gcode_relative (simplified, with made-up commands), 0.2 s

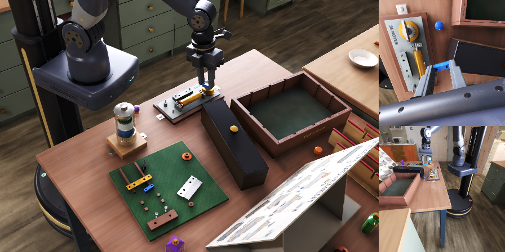R 494 62 971, 17 -1 -99, 97 -17 16, 29. Base. Camera 885 -810 1745, -31 62 -72, 87 50 5

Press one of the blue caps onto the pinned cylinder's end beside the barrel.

G91 G1 X-16.8 Y22.6 Z-16.0 A0.7 B5.6 C-5.5 S0.0
